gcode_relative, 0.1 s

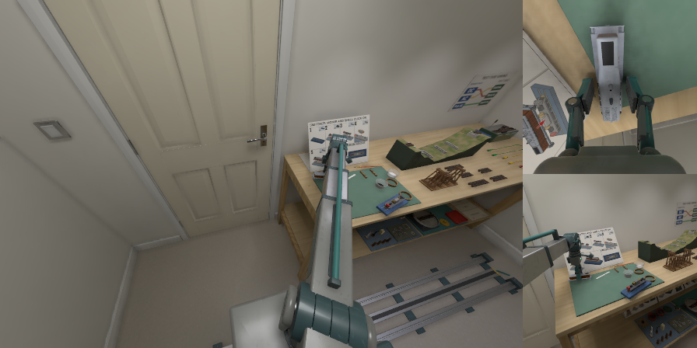R 653 -400 37, 0 1 -100, -93 36 0, 45. Base. Camera 34 150 756, 69 -18 -70, -25 -97 0

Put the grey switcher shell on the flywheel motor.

G91 G1 X0.0 Y0.0 Z0.0 A-0.5 B0.1 C0.0 S4.9
